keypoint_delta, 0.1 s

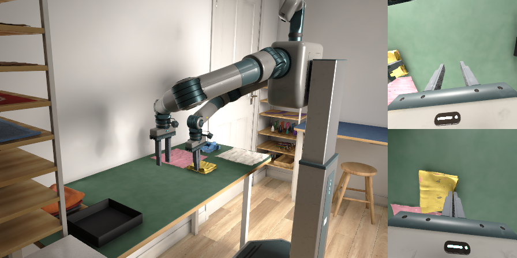R 30 592 1542, 6 99 8, -59 10 -80, 3. L -133 489 1346, 1 100 0, -60 1 -80, 50. Base. Camera 1396, 1 24 97, 100 -2 0

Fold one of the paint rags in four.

R499500498502500505497501498 L500500500 B500500500
